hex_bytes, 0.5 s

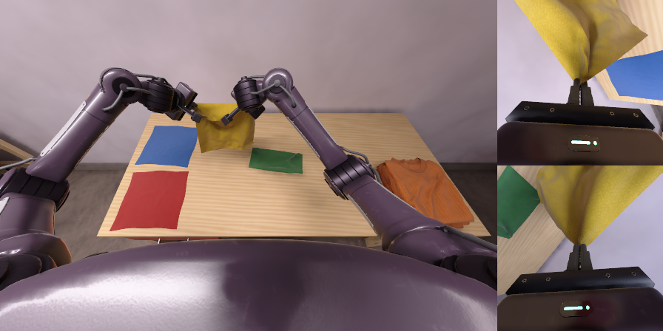R -2 416 522, -1 71 71, -71 -50 49, 2. L -209 413 520, 11 70 71, -63 60 -49, 2. Base. Head 0 58. Camera 1593, 0 85 52, 100 0 0

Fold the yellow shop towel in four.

83B7BF7F380F804804FFF83E8417F87F6809805F56800800800800800
